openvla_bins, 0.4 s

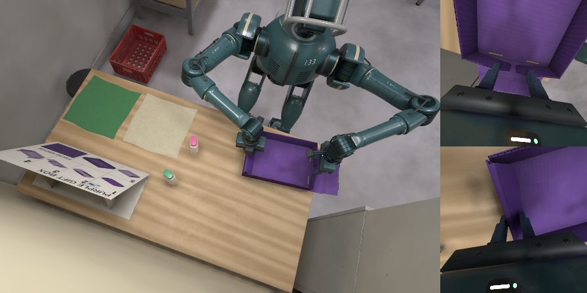R 125 19 1089, 7 37 93, 97 18 -14, 26. L 396 74 1057, -6 36 93, 22 -91 36, 57. Base. Camera 1883, 5 -35 -94

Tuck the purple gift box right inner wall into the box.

127 129 131 131 118 131 51 128 128 128 128 127 128 136 128 128 128
